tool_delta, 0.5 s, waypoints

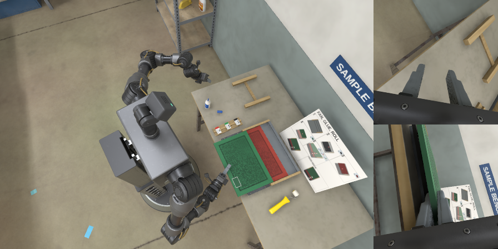R 230 1368 273, 59 -1 80, -1 -100 -1, 8. L 105 1287 862, 53 82 20, 79 -40 -45, 40. Base. Camera 2161, -3 92 38, 100 3 0

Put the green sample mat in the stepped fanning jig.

R501498501501499500512 L500500499 B500500500
